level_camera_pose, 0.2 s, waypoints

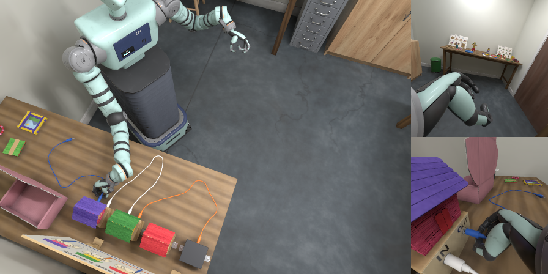R -469 1184 195, -18 72 -67, -93 10 36, 0, tips 11 33 90, 16 43 90, 6 37 56. L 167 1009 861, -5 53 -85, -100 0 5, 17, tips 14 -19 90, 14 -60 92, 5 -37 63. Base. Camera 1210, 0 92 38, 100 0 0
R383796299482572433407510536000t500500500i500500500m500500500 L542752465495553415400500505017t500500500i500500500m500500500 B500500500

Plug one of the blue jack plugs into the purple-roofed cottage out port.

R383795299482572432407510535011t503489501i498513501m499500507 L542752466495553415400499505017t500501500m500500501
